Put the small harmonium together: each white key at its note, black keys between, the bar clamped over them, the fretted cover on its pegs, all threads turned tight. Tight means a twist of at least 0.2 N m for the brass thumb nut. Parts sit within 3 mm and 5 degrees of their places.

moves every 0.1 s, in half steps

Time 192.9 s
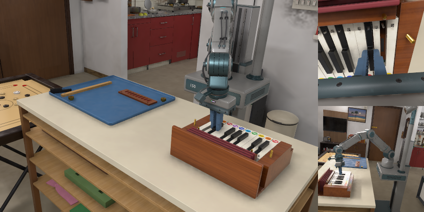C524 R555619477510599512425499567010e561523548

R500502500500500500504
hold
hold
R500496500
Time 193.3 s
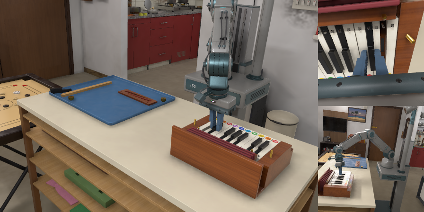C524 R555619477510599512425499567014e561523548

R500484500
R495462504501504498500
R484440511501510498500
R459444529500524500503
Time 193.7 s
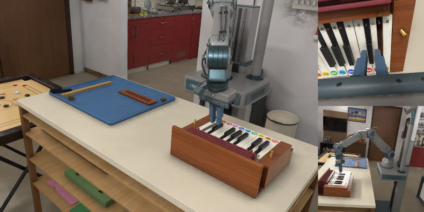C524 R554612478511599512428500569014e560520551

R428470552501542498500
R405492566500556496500
R398500571500560496500
R399500572502560497500
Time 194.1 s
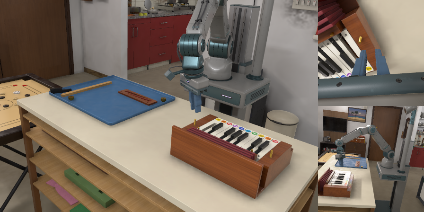C524 R535608490517598507458500591017e553511560

R401500569502560497500
R400500568500560496503
R399500569499560497500
R398498571499560497500
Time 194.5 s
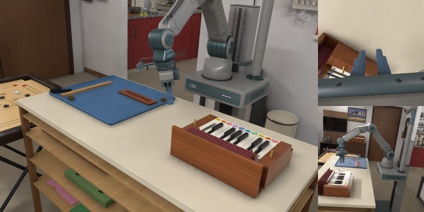C524 R516608503521598501497500600020e545507569

R399498569499560497500
R399502569499560497503
R399504569499560497500
R399504569499560497500
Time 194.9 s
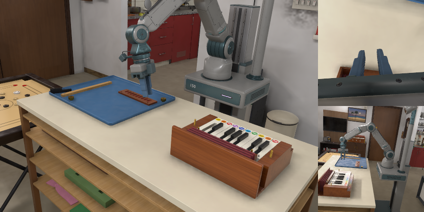C524 R492608520521597489547500588023e537506575

R397508568498560499500
R397512568497560498500
R397514568497558498500
R397514568498558499500
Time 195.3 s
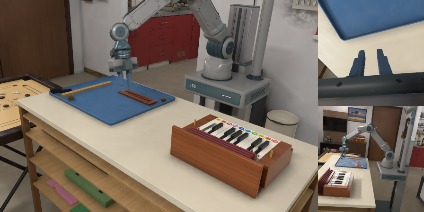C524 R472610533516597480578500563023e528509580

R397514568497560501500
R397514568496560500500
R396514570496560500500
R396514570497558501500
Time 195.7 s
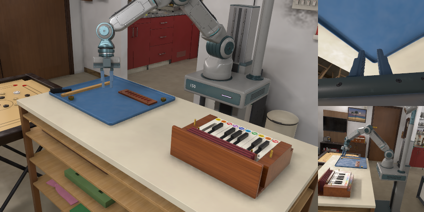C524 R446614549505596472599499517023e518515584

R396514570496558502500
R395514572496560502500
R395514572496560502500
R398514571496560502500
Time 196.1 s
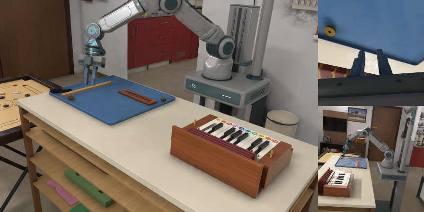C524 R423617564492595471596500472023e508524588

R398514571496560502500
R395514572498560503500
R394514573498558503500
R398514571497558505500
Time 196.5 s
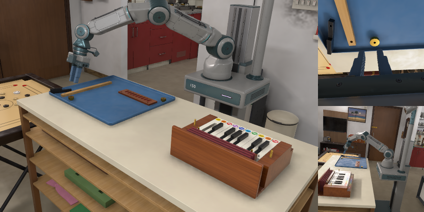C524 R400620580479595476574500433023e497538593

R400512570497556505500
R418510557498548503500
R444508538498532503500
R468504518501518503500
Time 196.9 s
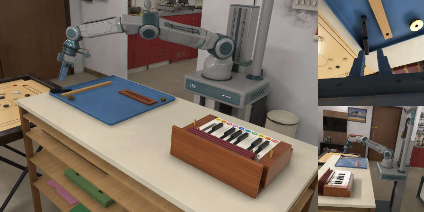C524 R383623593470594484547500412023e488555602

R487500506
hold
R500498500499500502500
hold
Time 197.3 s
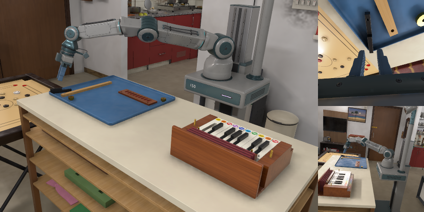C524 R381623594469594485544500410023e487557603

R500500500
R500510500
R499524502
R499540502501500498500
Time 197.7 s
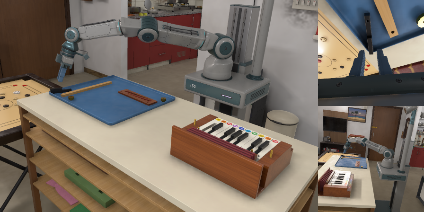C524 R381625594468594485544500410023e487558603

R499554502
R500552500
R499534497
R500516500
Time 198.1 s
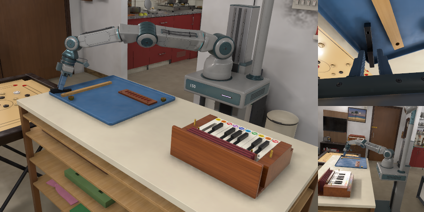C524 R381635594469594485544500410023e486564604

R500504500
hold
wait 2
R500500500500500500477
hold
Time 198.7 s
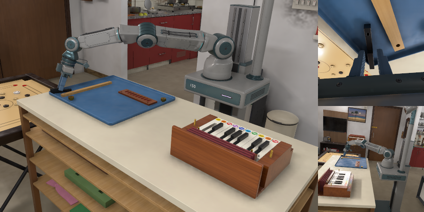C524 R381636594469594485544500410023e486565604

hold
hold
R500494500
R502480501
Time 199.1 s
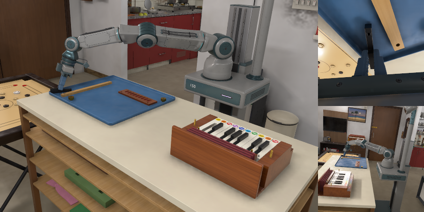C524 R381635594469594485544500410010e486565604

R512464491500494500500
R534448476501482498500
R559448457504466498500
R586462440504450498500
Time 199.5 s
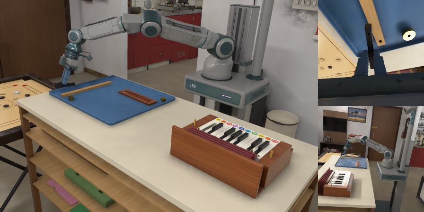C524 R388626589472594482556501417010e490551598

R601474431506440499500e554402454
R604476426506436499500e554414463
R605476424506436499500e553422471
R606476427503438499500e553430479
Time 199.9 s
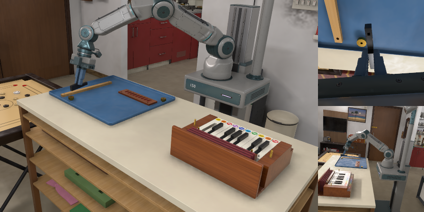C524 R413620571483595473590504456010e502530590

R605476428503438499500
R603476427504438500500
R603474427504436500500
R603474427503436502500
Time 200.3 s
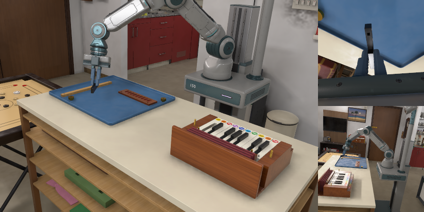C524 R436614555495595470600506502010e514518586

R603476427503438502500
R603476427503438502500
R603476427503438502500
R604476430501438503500
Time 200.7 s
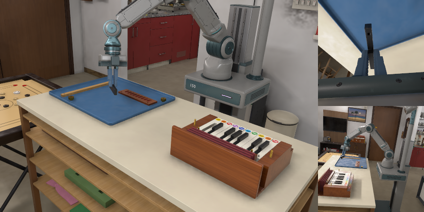C524 R456610542505596472590508542010e525509584

R604476430501436503500
R602476429501436503500
R602480429501438503500
R604484430501438503500
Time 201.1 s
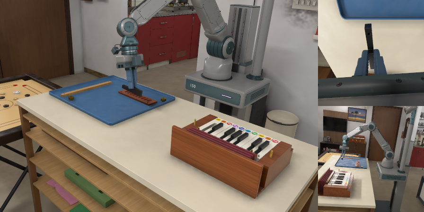C524 R482605525515596478556510583010e534504582

R604490430500436504500
R604494430498436503500
R604498430499438502500
R603500427499438502500
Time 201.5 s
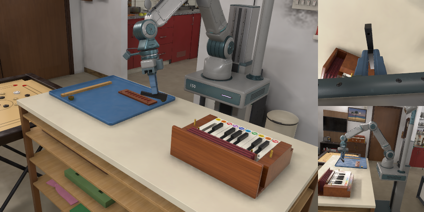C524 R504603510522597486511512599010e541503577

R603500427496436502500
R604500430494436501500
R604500430496436502500
R604500430497436501500
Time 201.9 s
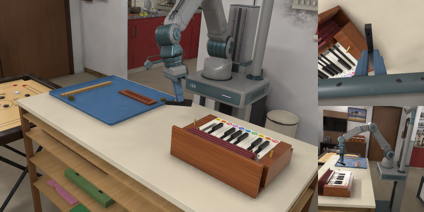C524 R527603495525597495463514592010e546506570

R602502429497436501500
R601502431496438500500
R585514442496448500500
R557534460496464500500
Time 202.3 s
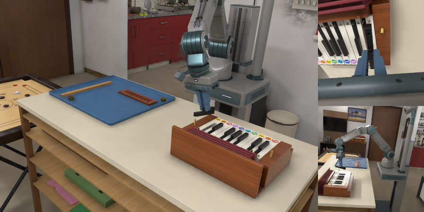C524 R547606482525597503428517568010e551513560

R530542478498480499500
R511534493
R503520499
R499508502
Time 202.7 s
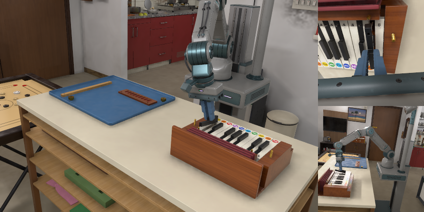C524 R550612480526597504425517564010e551517555

hold
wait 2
R500500500
R500504500497500501500
R502508501
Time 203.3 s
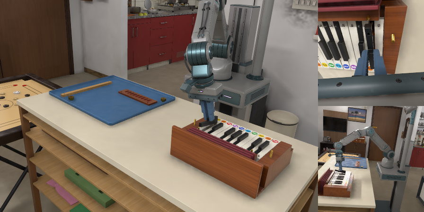C524 R550613480526597504425518564010e551517555

R501508503
R499506502
R496504502
R495506504504500500500
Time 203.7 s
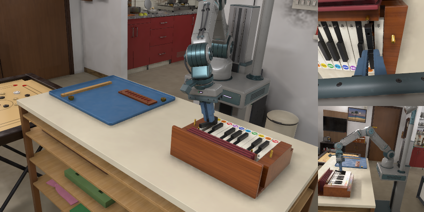C524 R550614480526597503425518563010e551517556

R498508503508502502500
R501508498511502505500
R501506498515500507500
R504506498516500508500
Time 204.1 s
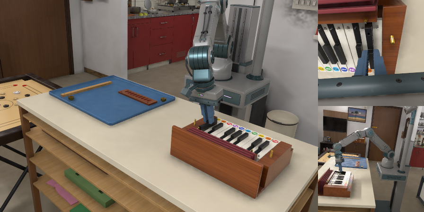C524 R550615480523597511425511565010e553521552

R502508497515502507500
R502508497514502504500
R501510498513500501500
R501510498511500497500
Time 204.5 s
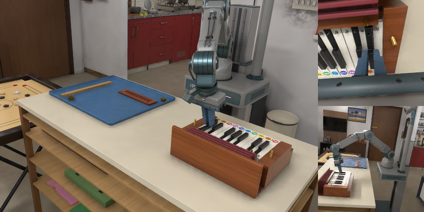C524 R550617479520596521425501567010e555527547

R500510500508500495500
R500510500503500495500
R500508500502500497500
hold
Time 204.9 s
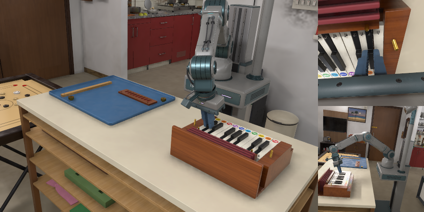C524 R550618479523594525426500567010e553531545

hold
R500500500500500500500
hold
hold
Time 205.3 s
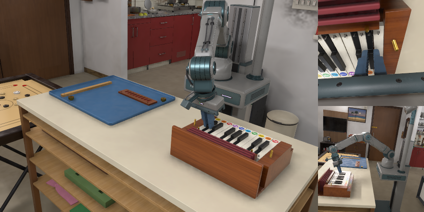C524 R550619479523594526425500567010e553531545

hold
hold
R500500500500500500510
R500500500500500500504
R500494500
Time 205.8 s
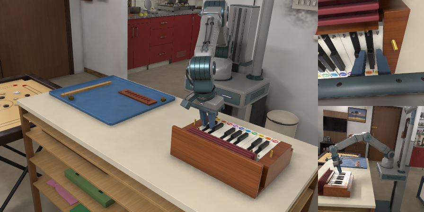C524 R550618479523594526426500567014e553531545

R503484499
R495468504497500501500
R479448515
R454448533498500503505
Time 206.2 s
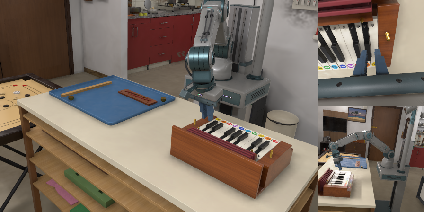C524 R547610481523594524425501567014e553527547

R422472555494500506500
R399494569493500507506
R392500577493500507500
R395500576493500507503
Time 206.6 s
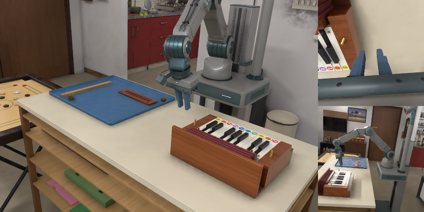C524 R526608496518597519425501567025e547516558

R395498576493500507500
R393500575493498507504
R394500573492498509500
R394500573492500509500
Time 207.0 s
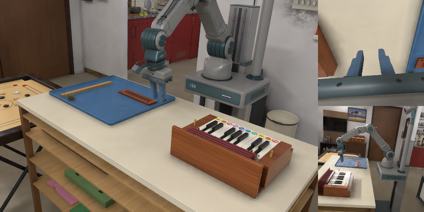C524 R502608512512598513425500566029e539510568

R395502576493500507500
R393506575491500506503
R396512574493500507500
R396514574493500507500
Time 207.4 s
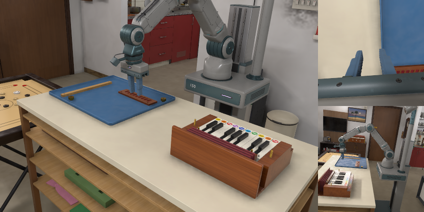C524 R482610526508599508425501566032e531509577

R396518574493500507500
R394520573492500509500
R397520573492500509500
R397518573492498509500
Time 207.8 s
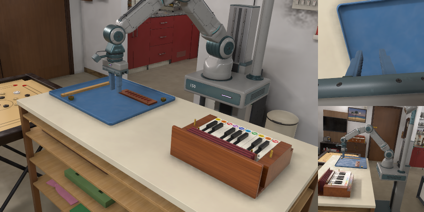C524 R456615544501600501425500566032e521512585

R396520574493498507500
R396520574493500507500
R397520573492500509500
R397520573492500509500
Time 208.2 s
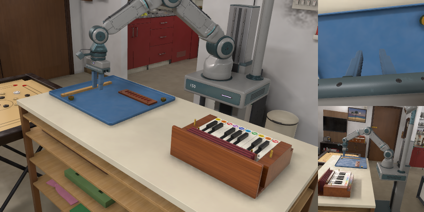C524 R433619560496600495424500565032e509519593

R396520574491500506500
R396520574491500506500
R397520573492500509500
R398518571492500509500
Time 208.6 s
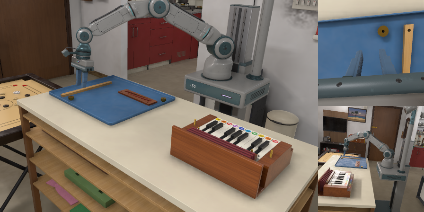C524 R410623575491599489424500565032e497532603

R401518569493500507500
R415516558493500507500
R441512539
R468506522498500503500
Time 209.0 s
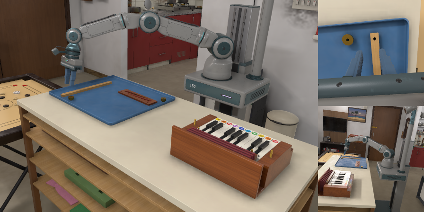C524 R394626587487598485424500565032e487550611

R488502509
R496500502
hold
hold
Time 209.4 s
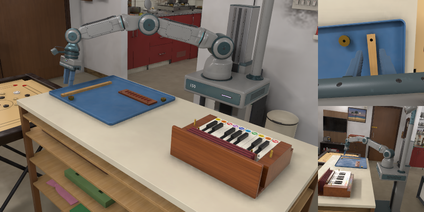C524 R393627587487598484424500565032e487553612

hold
R500512500
R499530502
R499546502
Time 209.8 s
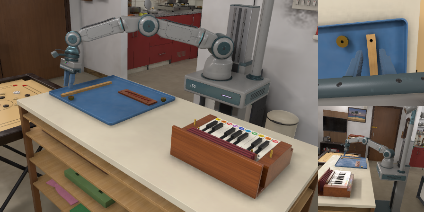C524 R393631587487598484424500565032e486554612

R499548502499500502500
R500538500
R500522500
hold
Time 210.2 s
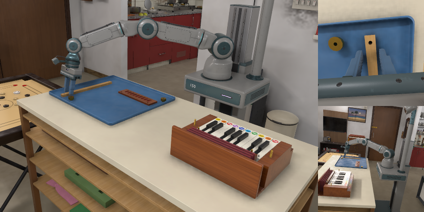C524 R393638587486598484424500565032e485558612

R500502500
hold
hold
R500500500500500500468
hold
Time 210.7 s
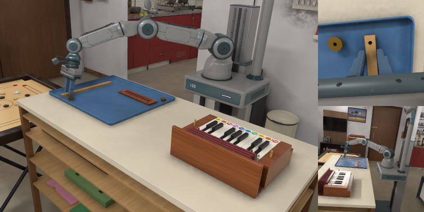C524 R393638587486598484424500565019e485558612

hold
hold
R501492498
R501480498
R512464491500496500500
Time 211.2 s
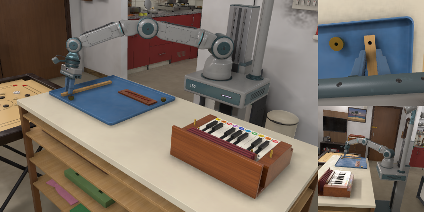C524 R393636587486598484424500565019e486557612

R532448475500492500500
R559446454501488498500
R584458436501482498500
R597468426501478498500
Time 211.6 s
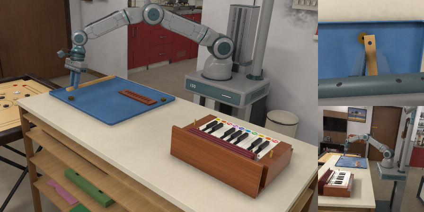C524 R405626578487598483419500558019e492538609

R599470423501476498500
R599472423501476498500
R599472423501478498500
R600472421501478498500
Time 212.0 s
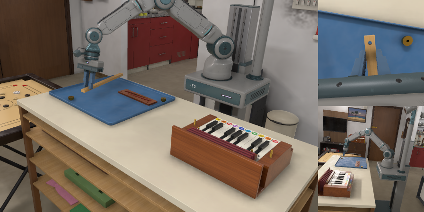C524 R427620561491598481410499543019e504521604

R600472421501476498500
R599472423501476498500
R598470424501476498500
R599470423501478498500
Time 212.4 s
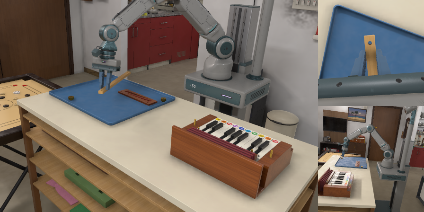C524 R449614544494598481403500526019e515511599

R599472423503478499500
R599474420503476499500
R599478420501476498500
R600484421501476498500
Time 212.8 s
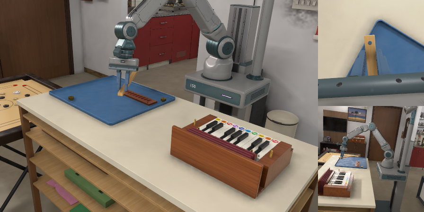C524 R470608527498598481400500509019e525505593

R602488422501476498500
R602494422501476498500
R601498419500476500500
R600500421500476500500
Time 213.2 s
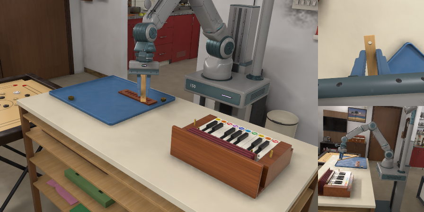C524 R493607510502598482400500490019e532503585

R600500421500478500500
R601500419500478500500
R603500420502476501500
R602500422502476501500
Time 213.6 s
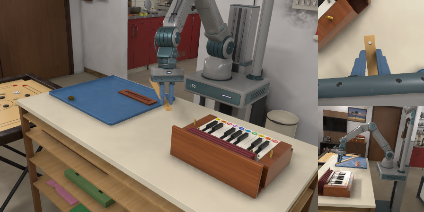C524 R515607493504598483404500473019e538506576

R600500421500476500500
R600500421500476500500
R601500419500476500500
R603500420500476500500
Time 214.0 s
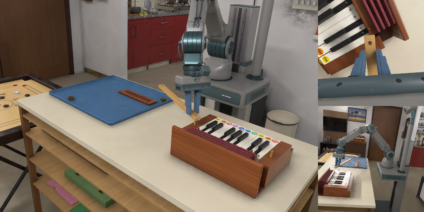C524 R534607478507599485409500458019e545511564

R602500422500476500500
R602500422502476501500
R602500422500478500500
R600500421500478500500
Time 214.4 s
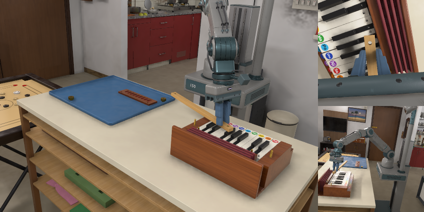C524 R557607461509599487418500442019e554522551

R600498421500476500500
R597500426500478500500
R585504435499480502500
R566506447499484502500
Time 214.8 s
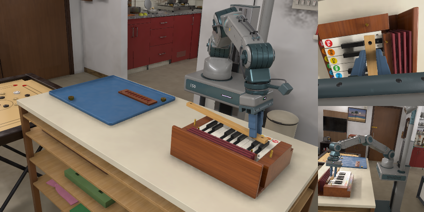C524 R580607443511599490430500428019e567540537

R538512469
R515516488498498499500
R499506497498498499500
R497502501
